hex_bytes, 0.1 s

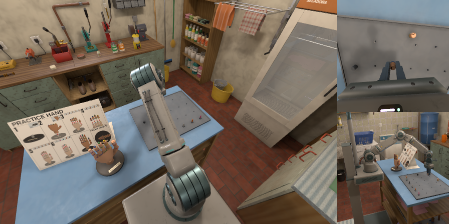R -72 694 722, 0 100 1, 77 -1 64, 15. Base. Camera 777, 0 74 68, 100 0 0

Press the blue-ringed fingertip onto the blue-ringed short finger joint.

7C46AB7848068006D7FF8800800800
